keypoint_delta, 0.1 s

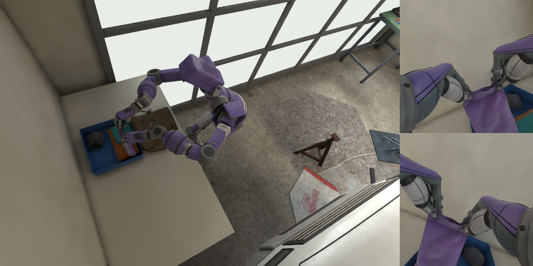R -291 1210 640, -29 82 -49, -78 -50 -38, 0, tips 16 40 126, 22 52 126, 4 49 125, -13 47 121. L -253 1201 562, -56 83 7, 78 50 37, 0, tips 14 -40 126, 20 -51 126, 3 -49 126, -13 -47 122. Base. Camera 1469, 13 87 47, 99 -15 0

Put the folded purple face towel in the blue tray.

R487512495500500499500500499t503530487i498482492m501494497 L487512495500500499500500499t504470487i500518492m501509495r500499500 B500500500
